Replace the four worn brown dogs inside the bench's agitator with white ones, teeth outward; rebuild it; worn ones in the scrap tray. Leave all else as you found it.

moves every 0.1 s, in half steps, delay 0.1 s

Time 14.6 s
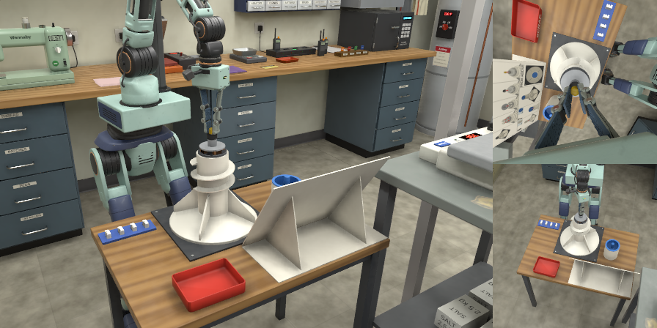C524 R476603553500600500413500550016e427480605

R499480498
R494488491
R481502473501506502500
R469520454500510500500
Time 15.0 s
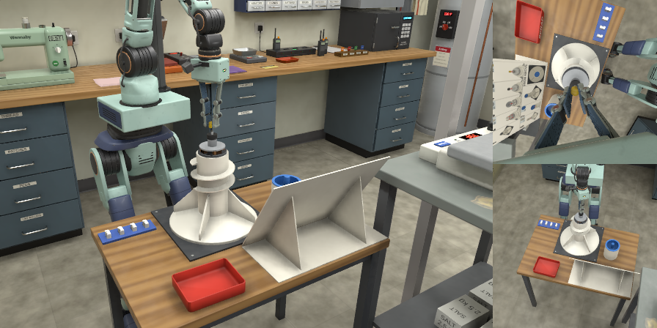C524 R476597553500600500413500550016e425480607

R460542439500516500500
R451556427498520501500
R449566423498522501500
R448570426498522501500
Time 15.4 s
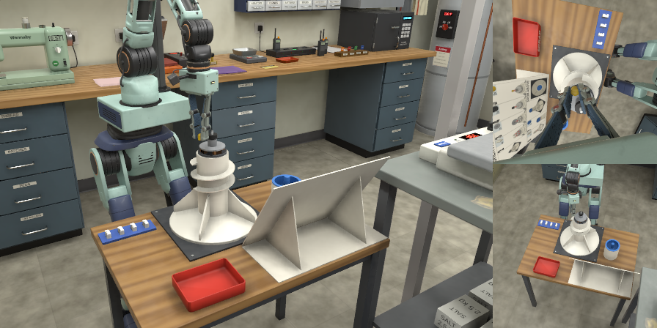C524 R467605540500600501419500559016e429482598

R452574431497522499500
R454576435497522499500
R455580438498522501500
R460584439498522501500
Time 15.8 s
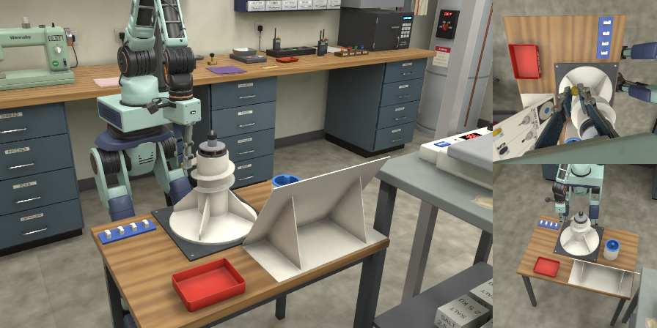C524 R457622524500600501431500572016e434490583

R461590442498522501500
R464592448497522499500
R469594454497522499500
R473596459498520501500
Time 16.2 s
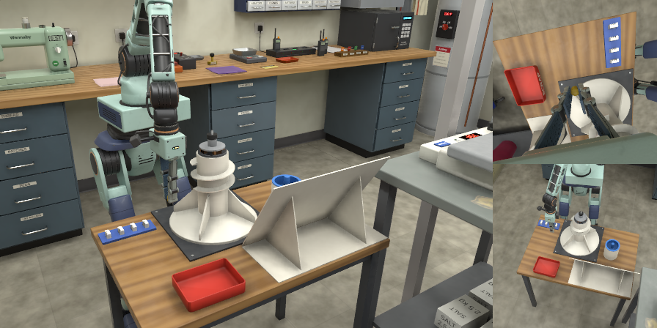C524 R449641512500600501444499583016e437503566

R477600464498520501500
R481604469497522499500
R487602479497520499500
R493592488500516500500
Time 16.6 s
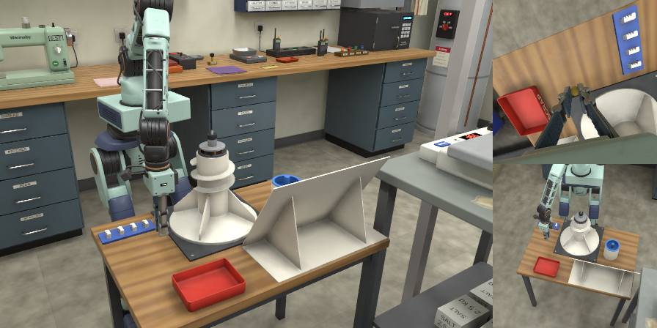C524 R443663503500600500458500591016e439520552

R496568495500510500500
R499544498497504499500
R500526500
R501520502
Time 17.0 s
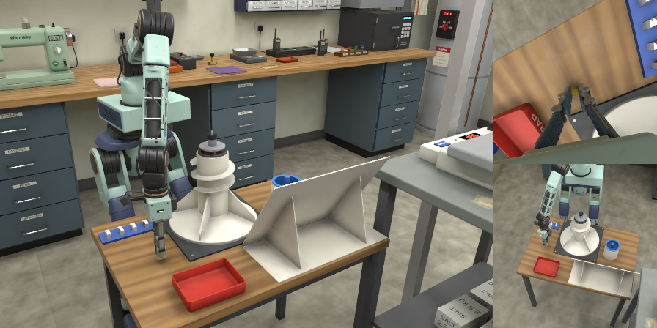C524 R442679502500600500465500594016e439533545

R502510499
hold
hold
R502504499500500500529
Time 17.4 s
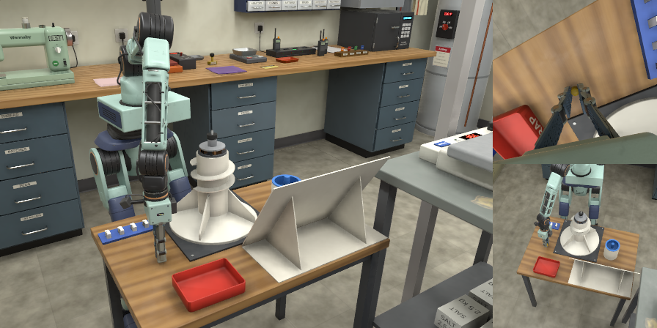C524 R442681502500600500465500594016e439534544

R502500499
hold
R499498503
hold
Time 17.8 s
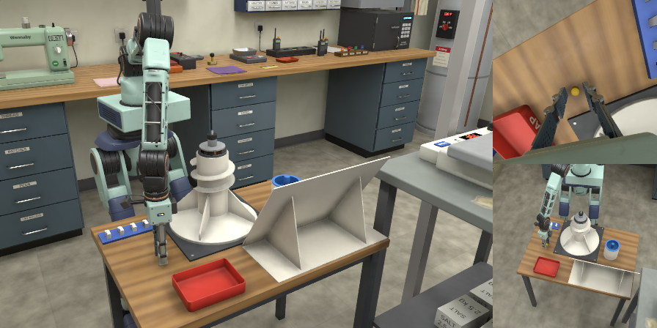C524 R442681502500600500465500594045e439534545

hold
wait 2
R500486500
R500468500500502500500
R501440502500510500500
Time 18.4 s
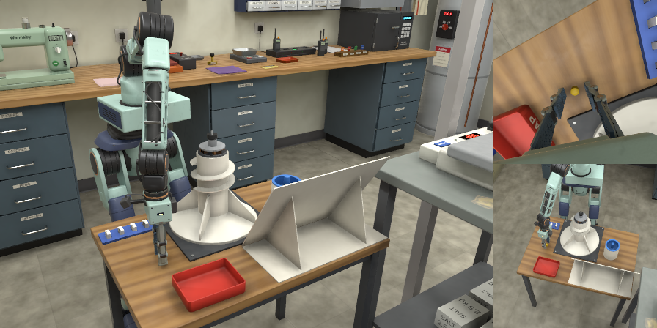C524 R442680502500600500465500594046e439533545

R502418506500518500500
R505402507500522500500
R508396510502528499500e504428552
R511398517502530499500e505430556
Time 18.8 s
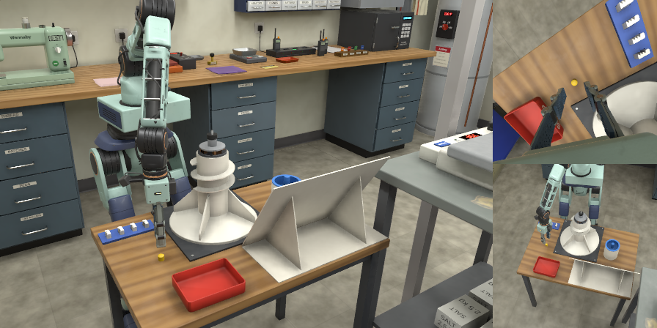C524 R443663503500600499476501597046e440520553

R513396523501530502500e509432565
R519396527501530502500e511436569
R524400531502532499500e510440572
R526406537502530499500e506446573
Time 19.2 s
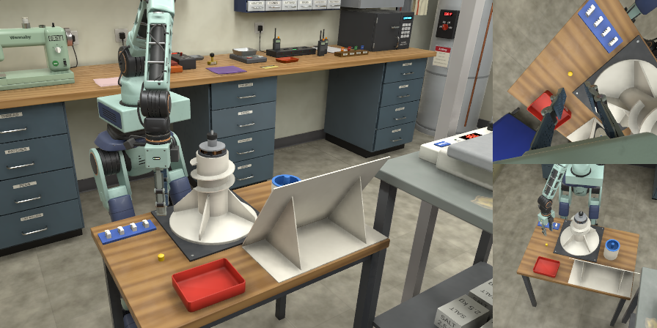C524 R446640507500600499499501600046e441505567

R529408544503530501500
R534412551503530501500
R537416554502530499500
R542422561500530500500
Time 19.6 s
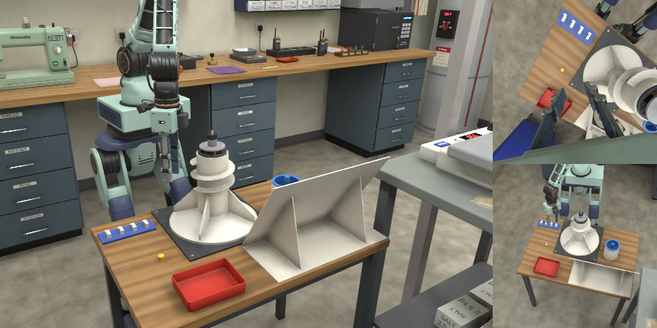C524 R452620517500600500522500598046e442493583

R546430565500530500500
R549440573503530501500
R552448576503530501500
R557458581502530499500
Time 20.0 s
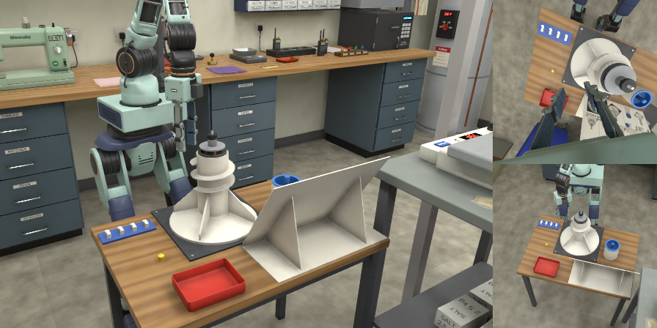C524 R461604531500600499544501590046e437485600

R555472581502528499500
R552492574502526499500
R542512561502520499500
R526528537502512499500
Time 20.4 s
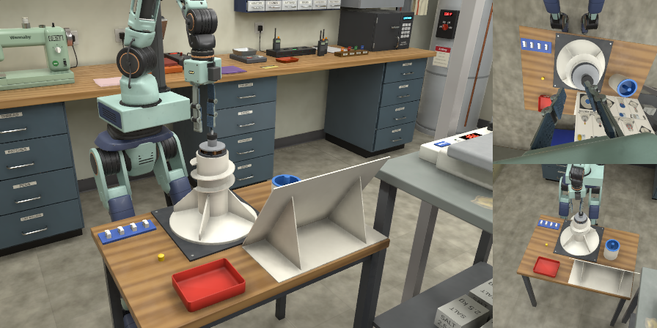C524 R473598548500600499561501579046e431481611

R510534515
R503532503
R500526500
R499516498
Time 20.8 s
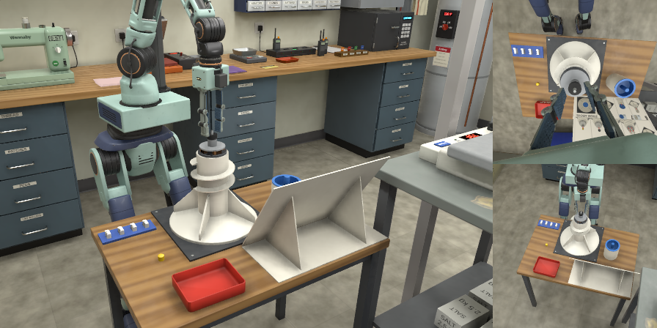C524 R476604554500600500566500576046e435482611

hold
R500500500
hold
hold
hold
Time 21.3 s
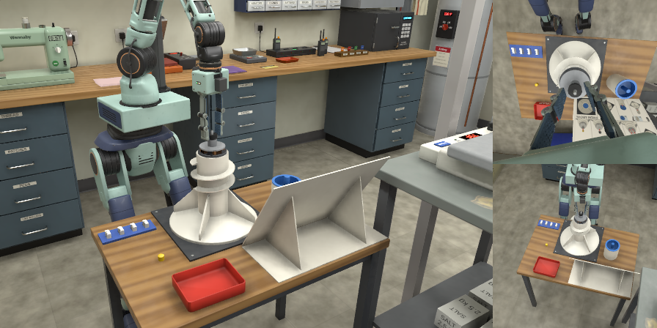C524 R476606553500600500566500576046e436482610

R500500500500502500460
R500500500500502500460
R500500500500500500460
R500500500500500500467
hold
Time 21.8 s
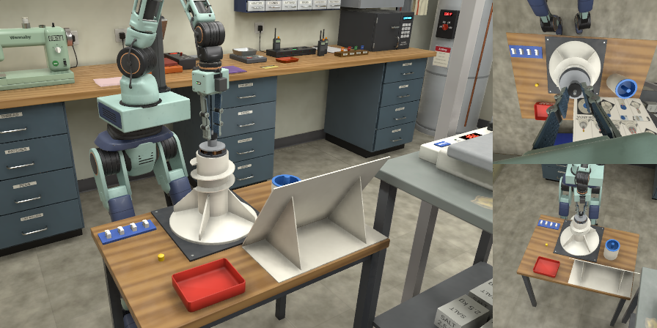C524 R476606553500600500566500575030e436482610

hold
hold
hold
R500500500500462500500
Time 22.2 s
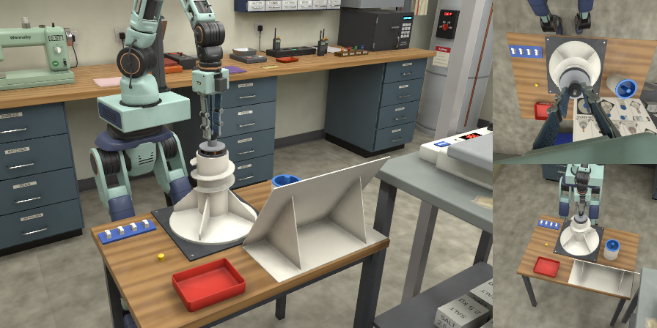C524 R476606553500600500566500575029e436482610

R500500500500424500500
R500500500500402500500
R500500500498394501500
R500500500498392501500
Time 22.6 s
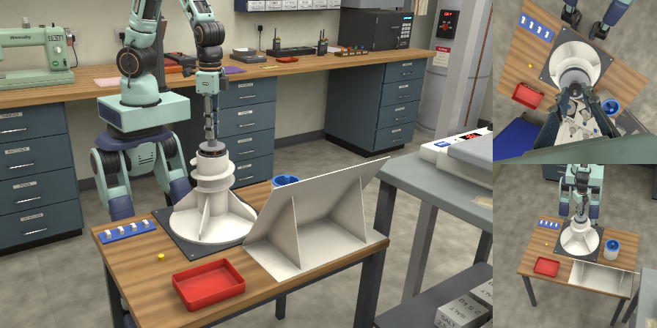C524 R476606553500600500514500599029e434482609

R500500500499392503500
R500500500498388501500
R501500502498390501500
R501500502498388501500
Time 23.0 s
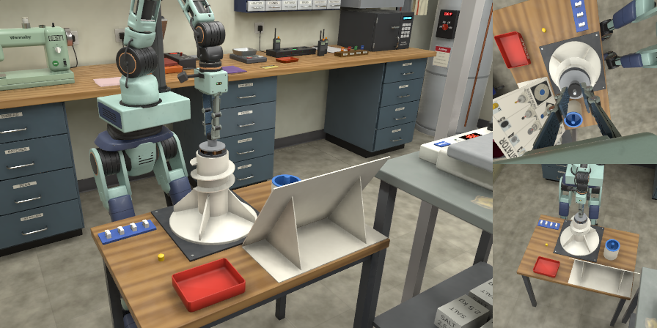C524 R476606553500600501437500578029e432482607

R501500502498390501500
R501500502498390501500
R501500502500388500500
R501500502500390500500
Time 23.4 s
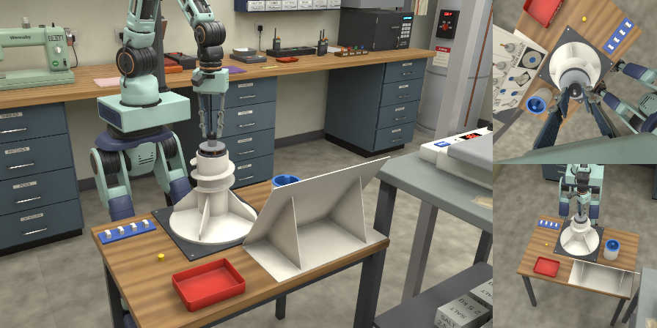C524 R476606553500600500400500505029e431481605

R501500502500390500500
R501500502500390500500
R501500502498390501500
R501500502498390501500
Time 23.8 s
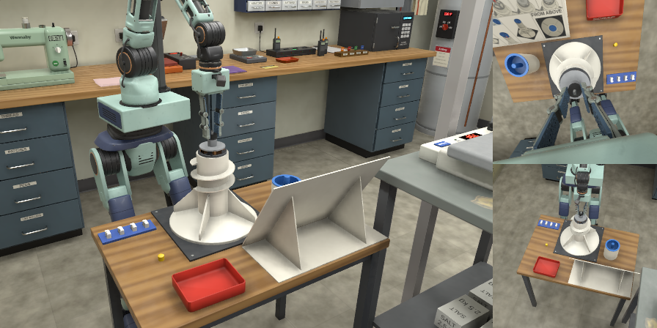C524 R476606553500600500429500429029e429481604

R500500500499390503500
R500500500499390503500
R500502500499390503500
R500502500499390503500
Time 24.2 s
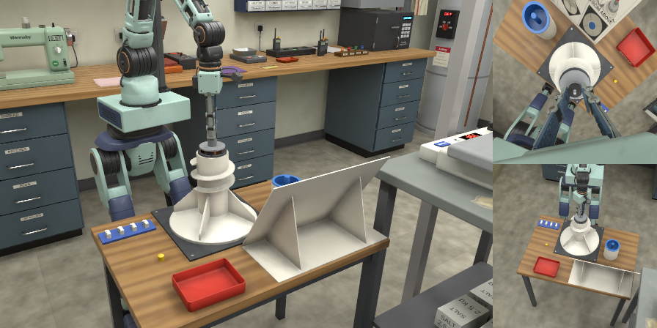C524 R476606553500600500504500400029e427481602

R500502500498390501500
R500502500498390501500
R500502500498390501500
R500502500498390501500
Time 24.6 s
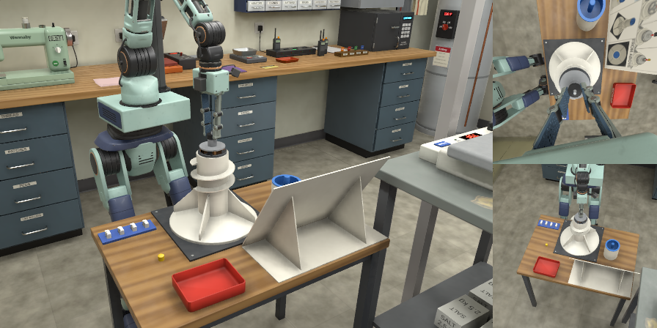C524 R476606553500600501577500436029e426481601

R500502500498388501500
R500502500498388501500
R500502500498388501500
R500502500498388501500
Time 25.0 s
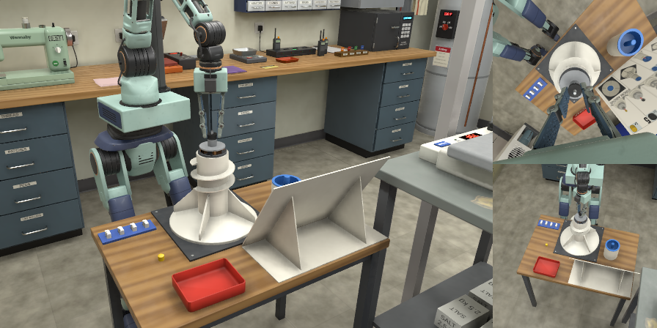C524 R476606553500600500599500514029e424481599

R500502500500396500500
R500504500500424500500e483502479
R500504500501450502500
R500504500501466502500
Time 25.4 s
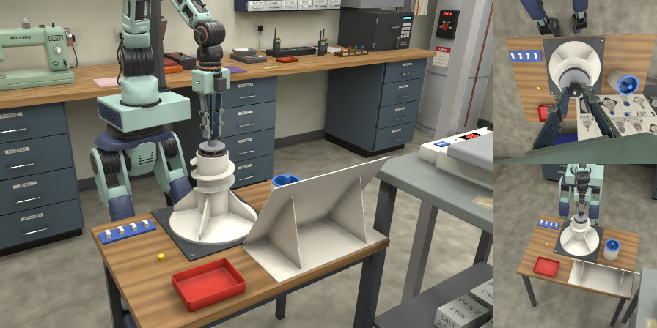C524 R476606553500600500569500573029e422482597

R501504502500470500500
R501506502500470500500
R501504502500474500500
hold
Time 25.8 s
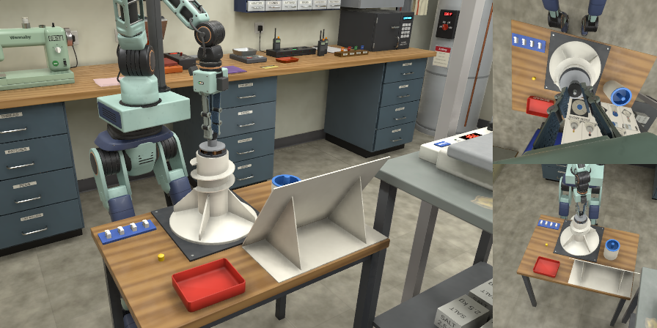C524 R476606553500600500550500587029e413484587

hold
hold
R500500500500500500500
hold
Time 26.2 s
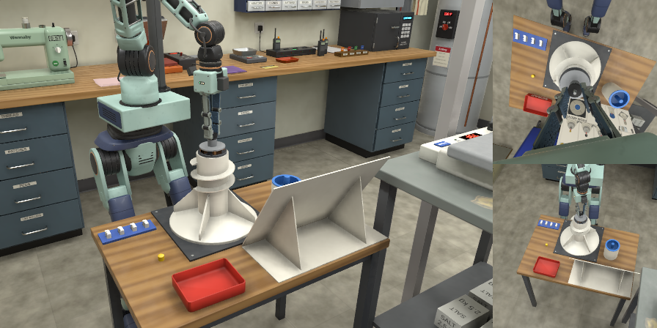C524 R476605553500600500547500588029e410485584

hold
hold
R500500500500502500517
hold
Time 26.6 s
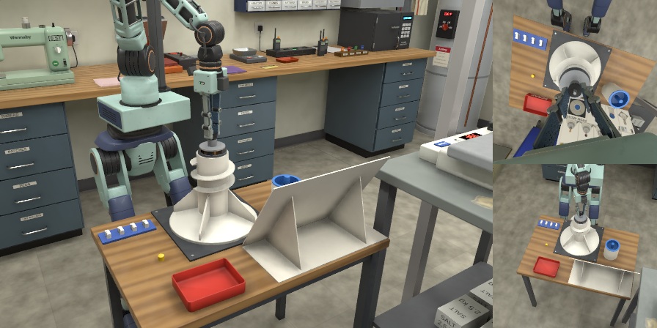C524 R476605553500600500547500588029e410486583

R500500500500500500500
hold
R500500500500508500500
R500502500500534500500e500502496
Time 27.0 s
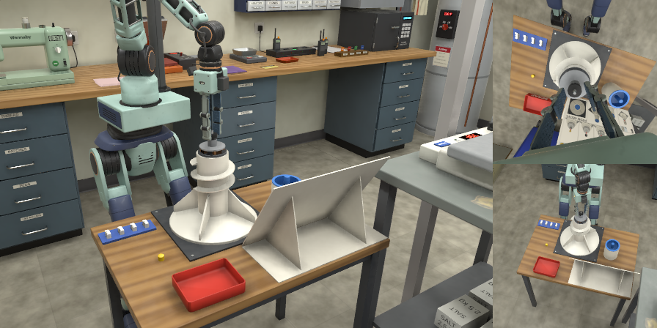C524 R476605553500600500548500588046e410486583

R501504502500562500500
R500504500500588500500
R501500502500602500500
R500498500499608498500
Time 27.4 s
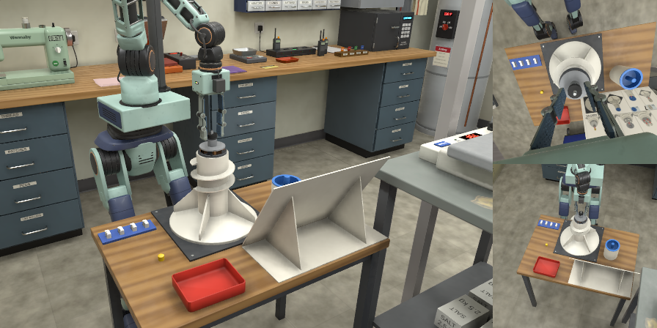C524 R476606554500600500586500551046e412485585

R499498498499610498500
R500500500500610500500
R502500499500612500500
R500500500500610500500
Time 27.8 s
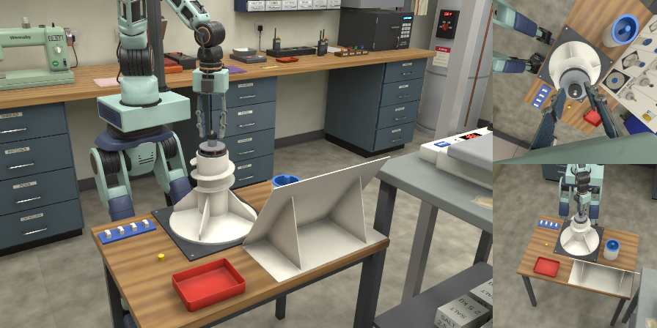C524 R476606554500600500596500471046e416483590

R500500500499608498500
R500500500499608498500
R500498500502610499500
R500500500502610499500
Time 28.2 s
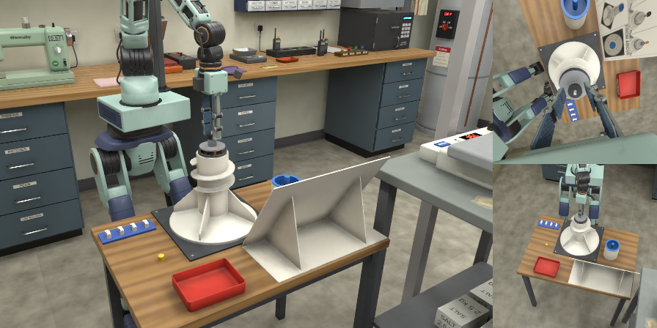C524 R476606554500600500543500410046e419482594

R500500500500610500500
R500500500500612500500
R500500500500610500500
R500500500500610500500
